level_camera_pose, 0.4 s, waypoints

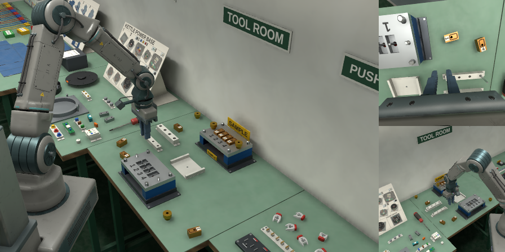R -161 842 1280, 0 100 -1, -55 1 84, 18. Base. Camera 943, 0 53 85, 100 0 0
R460711570500600499445501584018 B500500500

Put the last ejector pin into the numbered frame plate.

R455715602500600500445500584018
